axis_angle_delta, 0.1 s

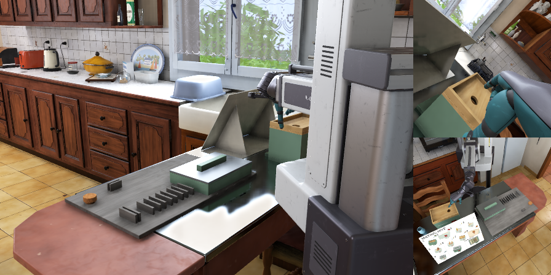R 664 -50 192, 22 -32 -92, 66 -65 38, 64, tips 15 -9 122, 16 103 119, 6 38 92, -9 32 80, -20 33 76. Base. Camera -692 563 550, 93 -21 -29, -22 -98 0

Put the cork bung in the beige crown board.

position: 0.1 0.0 0.2; rotation: 0.47 -0.88 0.01 0.4; gripper: 6.5; thumb: 0.0 -0.1 0.0; index: 0.0 0.0 0.0; middle: 0.0 -0.1 -0.5; ring: 0.0 -0.1 -0.2; little: 0.2 -0.1 -0.3
base: 0.0 0.0 0.0
